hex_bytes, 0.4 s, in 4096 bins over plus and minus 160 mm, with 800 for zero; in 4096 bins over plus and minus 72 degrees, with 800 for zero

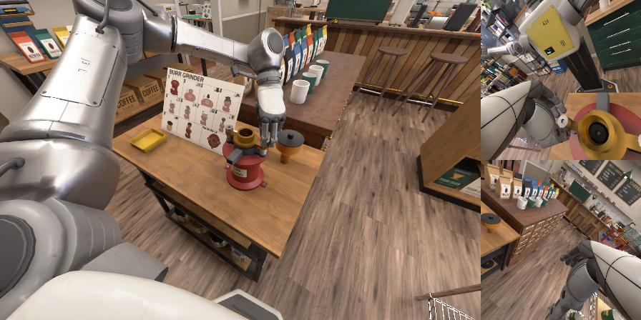R 499 102 76, 0 100 0, 42 0 91, 104, tips 9 -10 133, 25 112 135, 7 113 135, -11 113 131. L 71 327 413, 1 100 0, -16 0 99, 28, tips 15 -29 133, 25 -73 135, 7 -73 134, -11 -46 61. Base. Head 25 45. Camera 546, 0 71 70, 100 0 0

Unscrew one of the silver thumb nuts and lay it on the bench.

7F77FD8018008008000008008008008008008008008008008008008007F47FC8018017FBD84BAA8017FD80C8008008008007F280B80181085B800800800800800
